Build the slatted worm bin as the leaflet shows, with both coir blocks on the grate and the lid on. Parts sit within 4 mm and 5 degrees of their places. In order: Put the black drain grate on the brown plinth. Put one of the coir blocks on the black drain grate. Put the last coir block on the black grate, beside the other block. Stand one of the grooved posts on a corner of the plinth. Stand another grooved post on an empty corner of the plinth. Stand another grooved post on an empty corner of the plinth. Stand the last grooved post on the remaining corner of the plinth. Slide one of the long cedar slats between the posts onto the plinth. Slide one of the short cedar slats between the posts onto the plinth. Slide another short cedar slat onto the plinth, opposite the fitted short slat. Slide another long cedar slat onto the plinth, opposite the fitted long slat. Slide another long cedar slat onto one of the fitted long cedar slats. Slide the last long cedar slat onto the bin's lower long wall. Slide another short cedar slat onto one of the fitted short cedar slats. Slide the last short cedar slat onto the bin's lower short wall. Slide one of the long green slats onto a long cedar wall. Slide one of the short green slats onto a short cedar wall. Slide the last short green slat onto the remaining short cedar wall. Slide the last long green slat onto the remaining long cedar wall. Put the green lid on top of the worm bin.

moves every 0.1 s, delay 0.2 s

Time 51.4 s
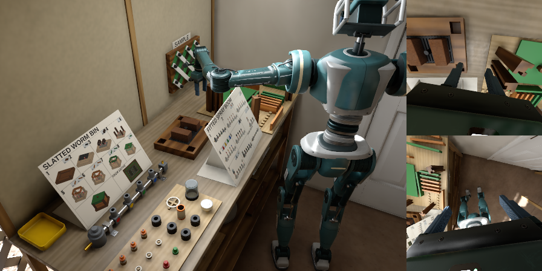C536 R681624644500600501600500495110e738583597 L496696622500600500560500580052e517643548

L520485541500505500500
L517489536500504499500
L512495526500503500500
L507501515500502500500
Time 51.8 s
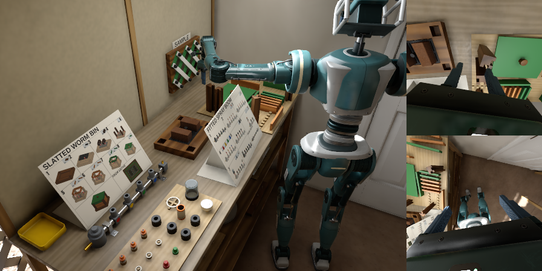C536 R681624644500600501600500495110e738583597 L504689640501600500567499574052e516640564

L504505508
L501508503500501500500
L500509501
L500509500
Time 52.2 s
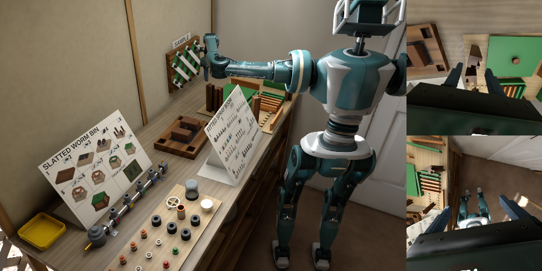C536 R681624644500600501600500495110e738583597 L507690646501600500569499573052e516639572

L501509500
L500507500
L500504500
hold
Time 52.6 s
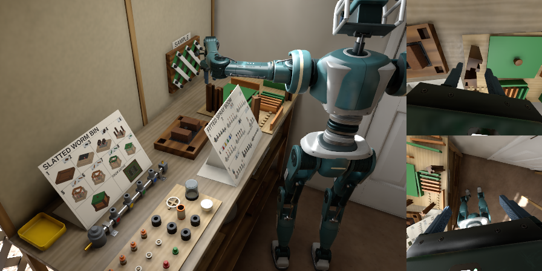C536 R681624644500600501600500495110e738583597 L507694646501600500569500572052e516639572

L500501500
hold
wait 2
L500505500
L500512499
